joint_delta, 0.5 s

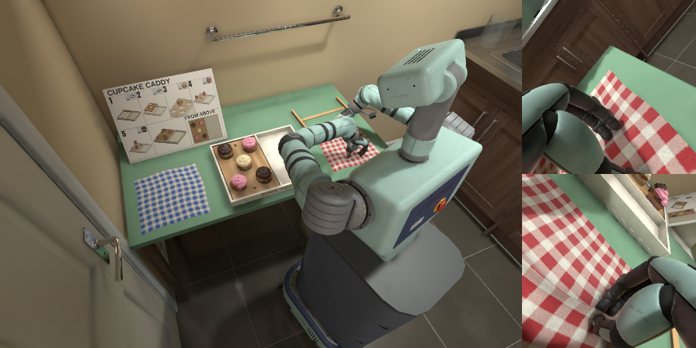R joints 23 52 -12 95 110 -88 -29, 463 -298 809, 1 3 -100, 34 94 3, 5, tips 13 32 101, 17 45 102, 3 53 103. L joints 85 -4 -85 68 105 -48 -16, 312 -259 812, -1 -3 -100, 33 94 -3, 43, tips 13 0 104, 18 -57 106, 4 -55 106. Torso joints 228. Base. Camera -117 566 1717, 50 -37 -78, -58 -81 2

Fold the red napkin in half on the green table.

R492495510493513504477495t502513496i500493499m500494500 L487506503503493514490457t502468496i499520495m500510497 B500500500
